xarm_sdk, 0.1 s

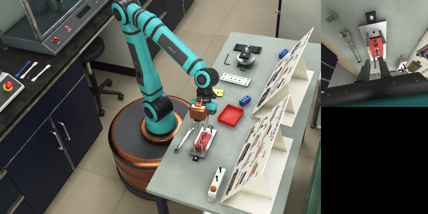R 503 -169 87, 16 -48 -86, 95 32 -1, 25. Camera 1250 -1071 1370, -53 49 -69, 75 64 -13
arm.set_servo_cartesian([503.2, -168.7, 86.8, -179.6, 30.2, 109.0])
arm.set_gripper_position(190)

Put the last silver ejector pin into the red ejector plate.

arm.set_servo_cartesian([449.4, -127.2, 98.1, -179.7, 29.2, 118.0])
